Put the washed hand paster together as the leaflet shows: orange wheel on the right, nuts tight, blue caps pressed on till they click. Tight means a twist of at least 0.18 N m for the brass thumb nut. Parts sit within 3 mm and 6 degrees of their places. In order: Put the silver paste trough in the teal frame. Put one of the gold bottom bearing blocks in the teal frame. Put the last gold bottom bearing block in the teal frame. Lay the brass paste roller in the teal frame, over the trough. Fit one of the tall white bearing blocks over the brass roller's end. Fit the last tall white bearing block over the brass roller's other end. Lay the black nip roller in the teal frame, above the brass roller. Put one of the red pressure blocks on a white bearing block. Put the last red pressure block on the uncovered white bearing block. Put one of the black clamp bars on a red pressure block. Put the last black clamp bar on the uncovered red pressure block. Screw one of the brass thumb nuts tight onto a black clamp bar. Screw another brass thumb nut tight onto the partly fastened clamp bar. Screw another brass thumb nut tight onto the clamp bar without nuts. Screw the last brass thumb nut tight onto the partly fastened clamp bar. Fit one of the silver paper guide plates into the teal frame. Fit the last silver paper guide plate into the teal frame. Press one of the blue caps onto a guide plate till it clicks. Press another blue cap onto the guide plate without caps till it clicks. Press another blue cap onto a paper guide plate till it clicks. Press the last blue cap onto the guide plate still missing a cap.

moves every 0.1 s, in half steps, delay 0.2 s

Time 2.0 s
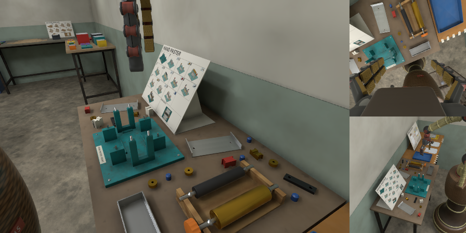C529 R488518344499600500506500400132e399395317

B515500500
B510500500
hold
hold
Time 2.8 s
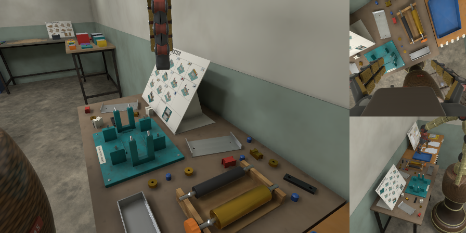C529 R496518344499600500506500400132e409395317

R488504482500510500460
R477524469500518500460
R472550458500526498500
R468576448500538498500
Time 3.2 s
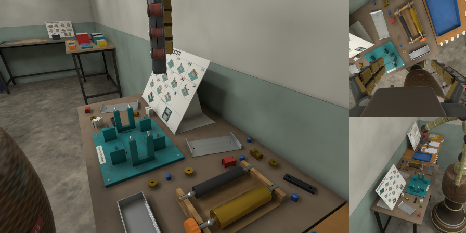C529 R495519342499600500501500400132e408395317

R464592445500548500460
R464602447500556500462
R467606450499558498500
R469608453499558498500
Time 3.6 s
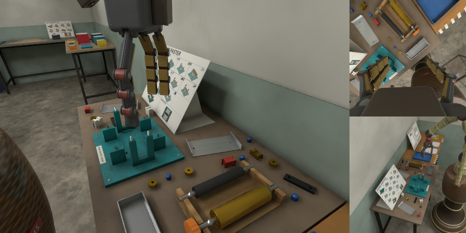C529 R488537331499600501470500405109e411396315

R472610458499558498500
R476606465500554498500
R480598472500548498500
R487586480499540498500
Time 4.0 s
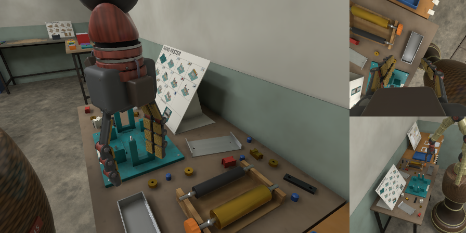C529 R482562322499600500432500427084e423403315

R491574487499532498500
R494560492500524498500
R495546495500518498500
R497530497500512500500
